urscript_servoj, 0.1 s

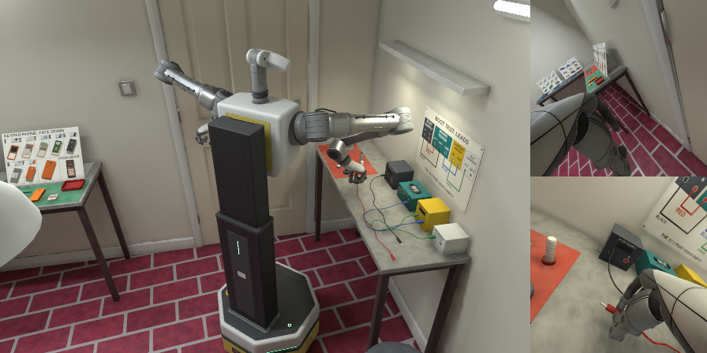R joints 71 52 -103 117 -134 92 -24, 460 -271 837, 4 1 -100, 44 -90 1, 0, tips 19 44 122, 19 64 123, 7 49 68, -11 46 61. L joints 78 107 -117 142 -116 93 1, 203 499 982, 4 9 -100, 58 -81 -5, 15, tips 16 -29 122, 18 -73 124, 7 -47 80, -11 -43 71. Torso joints 791. Base. Camera -1066 -830 1894, 68 50 -53, 57 -82 -5
servoj([1.2317, 0.9021, -1.7959, 2.0341, -2.3414, 1.6126, -0.4157]) # right
rq_move(255) # right
set_thumb([0.019, 0.044, 0.122]) # right
set_index([0.019, 0.064, 0.123]) # right
set_middle([0.007, 0.049, 0.068]) # right
set_ring([-0.011, 0.046, 0.061]) # right
servoj([1.3692, 1.8734, -2.0351, 2.4761, -2.0209, 1.6281, 0.0187]) # left
rq_move(218) # left
set_thumb([0.016, -0.029, 0.122]) # left
set_index([0.018, -0.073, 0.124]) # left
set_middle([0.007, -0.047, 0.080]) # left
set_ring([-0.011, -0.043, 0.071]) # left
set_torso([0.791])
set_base([0.000, 0.000, 0.0000])

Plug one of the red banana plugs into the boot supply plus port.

servoj([1.2159, 0.9409, -1.7283, 1.9749, -2.2227, 1.6230, -0.3418]) # right
set_thumb([0.021, 0.063, 0.112]) # right
set_index([0.023, 0.045, 0.113]) # right
set_thumb([0.016, -0.029, 0.123]) # left
set_index([0.018, -0.074, 0.123]) # left
set_ring([-0.011, -0.044, 0.071]) # left
set_base([0.000, 0.000, -0.0001])
